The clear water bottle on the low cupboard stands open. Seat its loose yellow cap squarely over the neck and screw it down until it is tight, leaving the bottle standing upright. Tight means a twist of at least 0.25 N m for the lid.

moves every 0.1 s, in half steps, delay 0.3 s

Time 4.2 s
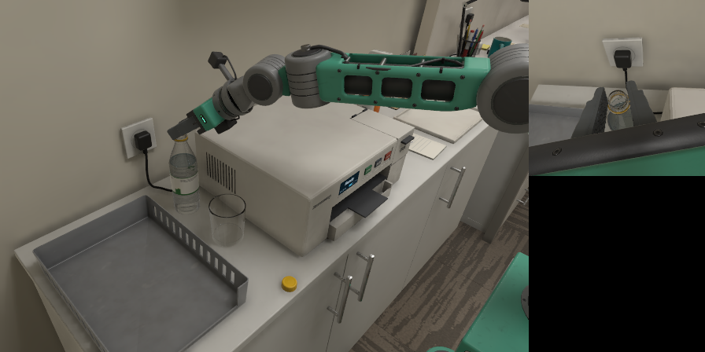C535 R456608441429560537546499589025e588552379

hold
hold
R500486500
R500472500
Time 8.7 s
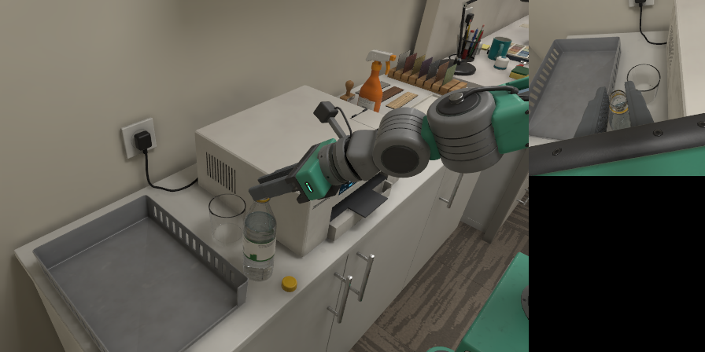C535 R500608391429560537546500589024e632529357

R554500472525476481500
R532506481546456472500
R512502492564436464500
R502502499575428458500
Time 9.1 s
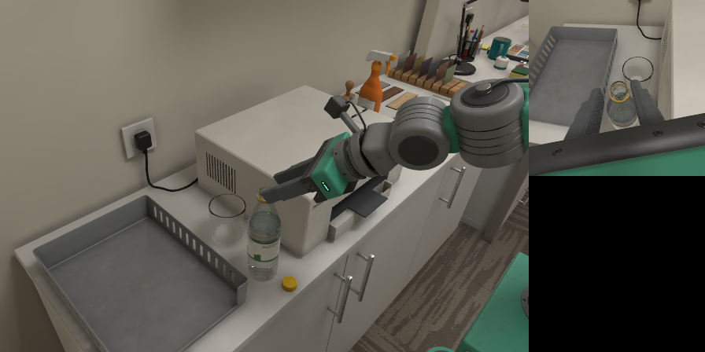C535 R509606387434565537539487591047e641529356

R501502502575426458500
R500500500576426456500
R500500500577426458500
R500500500577424458500
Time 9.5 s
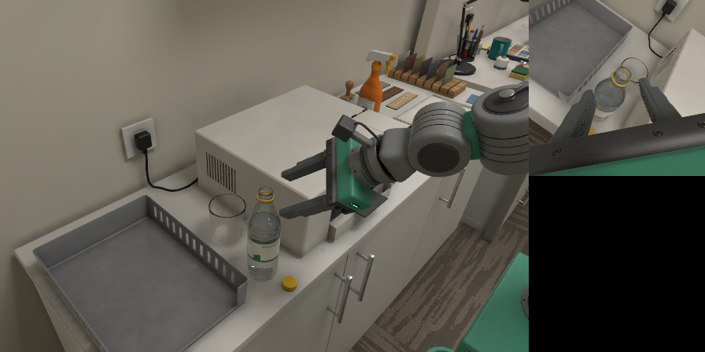C535 R512606385434565537490443582060e643529357

R500500500577424458500
R500500500577424458500
R504502499571430460500
R516514492557444468500
